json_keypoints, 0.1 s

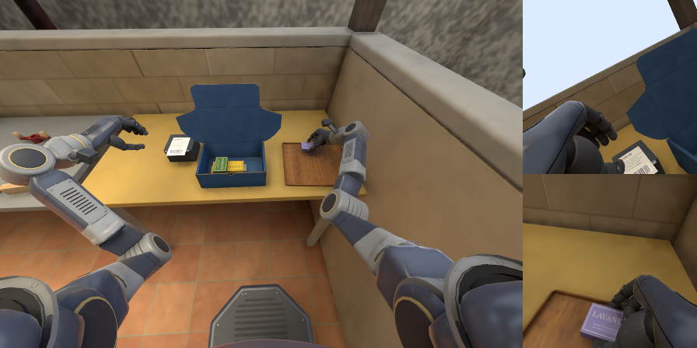R 722 -252 31, 8 52 -85, 99 -15 0, 25, tips 15 19 124, 15 75 125, 6 44 64, -10 41 57, -21 40 52. L 554 351 232, 52 -31 -80, -81 11 -57, 27, tips 15 -26 125, 21 -67 126, 4 -68 125, -12 -68 122, -28 -70 109. Base. Head -2 50. Camera 111 -3 581, 63 -3 -77, -4 -100 0
{"right": {"points": [712.5, -314.7, 133.1, 699.8, -248.4, 31.3, 744.5, -255.2, 31.3], "thumb": [15.2, 19.4, 124.1], "index": [14.8, 75.1, 125.3], "middle": [6.3, 43.9, 64.1], "ring": [-9.6, 40.7, 57.4], "little": [-21.4, 40.2, 51.7]}, "left": {"points": [492.4, 388.9, 327.9, 535.6, 353.9, 219.0, 573.4, 348.6, 245.7], "thumb": [14.9, -25.7, 124.8], "index": [21.0, -67.2, 125.9], "middle": [4.1, -67.5, 125.2], "ring": [-12.5, -67.7, 121.7], "little": [-27.6, -70.2, 109.4]}, "base": [0.0, 0.0, 0.000], "head": [-0.043, 0.879]}

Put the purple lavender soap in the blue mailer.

{"right": {"points": [703.8, -299.3, 154.0, 698.2, -234.2, 52.2, 728.3, -238.7, 52.2], "thumb": [16.1, 32.9, 121.5], "index": [16.3, 61.1, 123.0], "middle": [6.3, 44.9, 63.1], "ring": [-9.7, 40.8, 57.4], "little": [-20.9, 39.7, 51.9]}, "left": {"points": [492.3, 388.9, 327.9, 535.5, 353.9, 219.1, 573.3, 348.6, 245.7], "thumb": [15.0, -25.8, 124.8], "index": [20.9, -67.2, 125.9], "middle": [4.1, -67.9, 125.4], "ring": [-12.5, -67.6, 121.7], "little": [-27.5, -70.8, 109.4]}, "head": [-0.045, 0.879]}
